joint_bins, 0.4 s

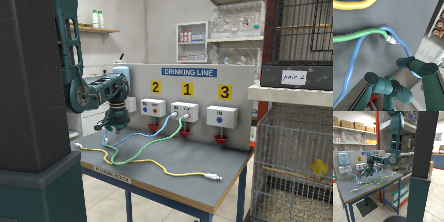R joints 3 -6 104 1 -96 -34, 433 38 920, 58 34 -74, 63 38 68, 37, tips 0 30 107, 22 13 152, -22 13 152. Torso joints 845. Base. Camera -443 -371 1236, 95 21 -24, 21 -98 -2

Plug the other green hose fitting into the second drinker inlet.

121 127 116 128 141 135 64 128 128 128 128 128 128 128 128 128 128 128 128 128
